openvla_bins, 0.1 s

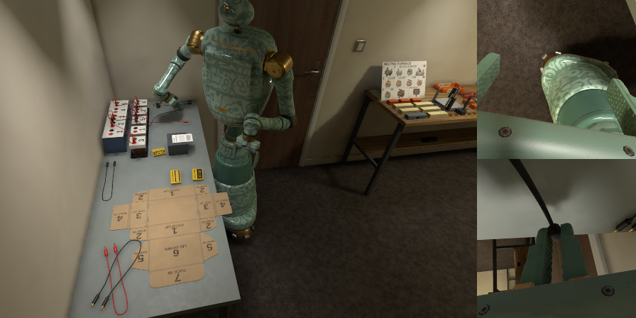R -395 -344 1921, 46 37 81, -59 -55 59, 11. L 30 7 1432, -16 85 50, -84 -38 38, 110. Base. Camera 1036, 6 -77 -64

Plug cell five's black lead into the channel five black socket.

110 119 116 117 116 143 0 128 128 128 128 128 128 255 128 128 128
